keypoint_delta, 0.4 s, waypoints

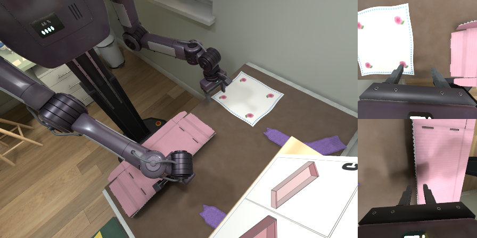R -98 662 177, -19 96 19, -69 -27 67, 30. L 91 631 516, 17 99 -2, -84 13 -53, 73. Base. Camera 736, -12 84 53, 99 14 0

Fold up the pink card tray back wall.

R488487512533507486468498490 L444508515530504503540479472 B500500500
